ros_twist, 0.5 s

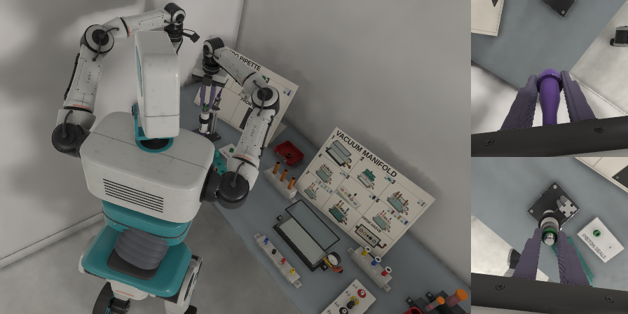R 532 -22 192, 0 0 -100, 0 -100 0, 24. L 574 145 249, 0 0 -100, -99 -12 0, 37. Base. Camera -577 -281 1154, 67 6 -74, 26 -95 16

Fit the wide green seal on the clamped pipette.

right_twist: {linear: {x: 0.000, y: 0.000, z: -0.017}, angular: {x: 0.00, y: 0.00, z: 0.00}}
right_gripper: {position: 0.018}
left_twist: {linear: {x: 0.000, y: 0.000, z: 0.000}, angular: {x: 0.00, y: 0.00, z: 0.00}}
left_gripper: {position: 0.000}
cmd_vel: {linear: {x: 0.000, y: 0.000}, angular: {z: 0.000}}
